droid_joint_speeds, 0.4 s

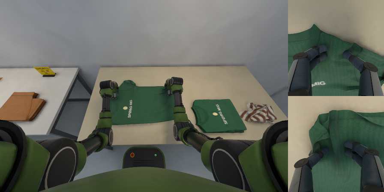R joints 2 19 82 10 -62 165, 650 -220 817, -1 0 -100, -98 -21 1, 37, tips 0 -26 143, 12 29 145, -12 29 145. L joints 5 14 89 9 -64 165, 617 257 817, -1 1 -100, 99 -14 -1, 39, tips 0 27 144, 12 -29 145, -12 -29 146. Torso joints 614. Base. Head 0 57. Camera 102 0 1606, 54 0 -84, 0 -100 0

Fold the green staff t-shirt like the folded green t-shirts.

[0.00, -0.03, 0.04, 0.00, -0.01, 0.00, 1.00, 0.000, 0.023, -0.005, 0.000, -0.025, -0.004, 0.000, -0.026, -0.004, 0.00, -0.03, 0.03, 0.00, 0.00, 0.00, 1.00, 0.000, -0.027, -0.006, 0.000, 0.027, -0.005, 0.000, 0.025, -0.004, 0.000, 0.000, 0.000, 0.000, 0.00, 0.00]
